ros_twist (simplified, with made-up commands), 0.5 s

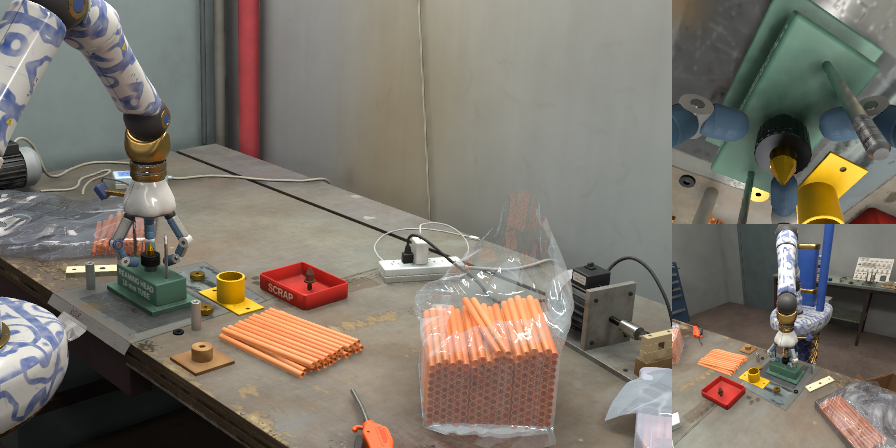R 483 202 66, 0 0 -100, 100 1 0, 47, tips 0 -32 132, 28 16 132, -27 16 133. Base. Camera -388 -1312 718, 61 72 -32, 77 -64 2

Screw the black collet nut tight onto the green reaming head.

twist: {linear: {x: 0.000, y: 0.000, z: -0.001}, angular: {x: 0.00, y: 0.00, z: 0.09}}
gripper: {position: 0.039}
thumb: {thumb_x: 0.000, thumb_y: 0.008, thumb_z: 0.000}
index: {index_x: -0.008, index_y: -0.004, index_z: 0.000}
middle: {middle_x: 0.009, middle_y: -0.005, middle_z: 0.000}
cmd_vel: {linear: {x: 0.000, y: 0.000}, angular: {z: 0.000}}
